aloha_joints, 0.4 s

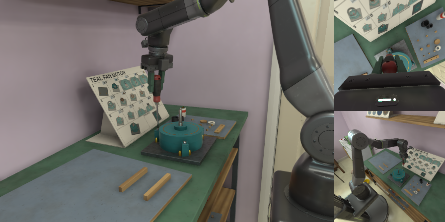R joints 10 31 73 -4 66 16, 594 -178 225, 15 -9 -98, -43 -90 1, 33. Torso joints 454. Base. Camera 187 648 403, 39 -88 -28, -92 -40 -3
[0.183, 0.547, 1.269, -0.063, 1.158, 0.285, 0.30, 0.454, 0.000, 0.000, 0.000]

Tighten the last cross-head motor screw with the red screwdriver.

[0.219, 0.551, 1.244, 0.045, 1.175, -0.313, 0.21, 0.454, 0.000, 0.000, 0.000]
